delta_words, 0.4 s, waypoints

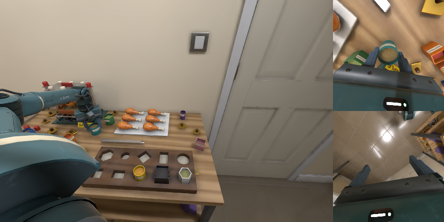R 499 193 -65, 0 100 0, -83 0 56, 110. L -397 483 547, 0 100 0, -89 0 -45, 51. Base. Head 34 34. Camera 524, 0 57 82, 100 0 0

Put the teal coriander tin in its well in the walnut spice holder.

R right 0 L up 10 close 11
